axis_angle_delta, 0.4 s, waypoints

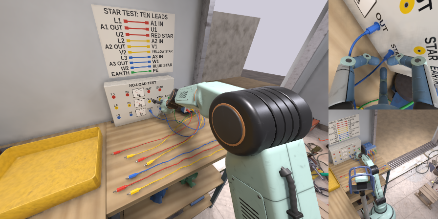R 691 -76 922, 74 2 -67, 36 -86 37, 20, tips 0 -18 133, 16 9 133, -15 9 133. Base. Head -24 30. Camera 101 173 1307, 79 -35 -51, -41 -91 0

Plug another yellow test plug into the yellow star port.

position: -6.2 3.3 1.6; rotation: -0.04 0.09 0.99 19.9; gripper: 2.0; thumb: 0.0 0.0 0.0; index: 0.0 0.0 0.0; middle: 0.0 0.0 0.0
head: 0.1 0.0
